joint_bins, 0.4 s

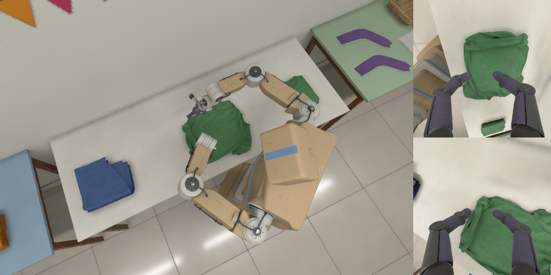R joints 96 17 -101 76 -62 -13 -106, 565 -137 221, 45 12 -89, -21 -95 -24, 40, tips 0 -29 146, 0 28 146. L joints 102 1 -101 90 -69 4 -35, 393 10 222, 12 -18 -98, 80 -56 20, 40, tips 0 29 146, 0 -28 146. Torso joints 568. Base. Camera 177 330 1512, 18 -28 -94, -88 -48 -2

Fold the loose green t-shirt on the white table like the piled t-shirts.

128 129 128 131 128 127 129 80 128 128 128 128 128 128 128 128 128 129 128 127 129 81 128 128 128 128 128 128 128 106 99 128
